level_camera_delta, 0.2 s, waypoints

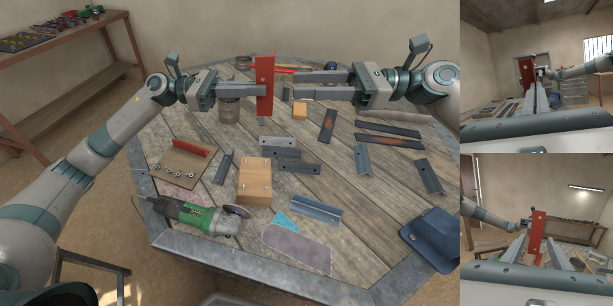R 159 237 434, -97 12 20, 20 0 98, 58. L 73 246 432, 97 -12 -19, -20 0 -98, 3. Base. Head 11 47. Camera 599, 0 73 68, 100 0 0

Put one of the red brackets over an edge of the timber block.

R476504504500500501500 L500499500500500500497 B500500500 E499500
